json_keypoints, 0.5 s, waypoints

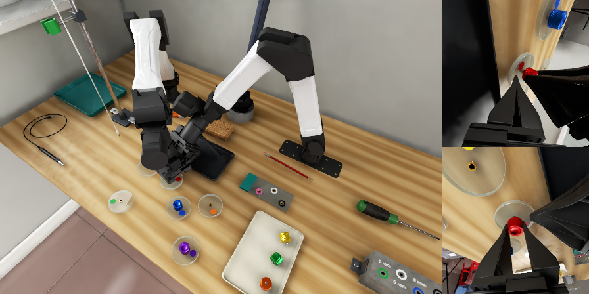R 374 -33 31, 6 23 -97, -96 27 0, 24. L 340 -24 17, 75 -21 -62, 61 -15 78, 0. Camera 618 311 634, -53 -35 -77, -54 84 -1
{"right": {"points": [366.2, -60.3, 147.5, 394.8, -39.2, 30.8, 352.7, -27.3, 30.9]}, "left": {"points": [249.5, 1.4, 91.5, 345.9, -25.2, 24.4, 333.8, -22.2, 8.8]}}

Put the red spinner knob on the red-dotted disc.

{"right": {"points": [357.9, -56.2, 147.4, 387.2, -41.9, 30.7, 359.2, -23.1, 30.9]}, "left": {"points": [234.7, 7.1, 98.2, 330.5, -18.7, 30.1, 318.3, -15.4, 14.6]}}
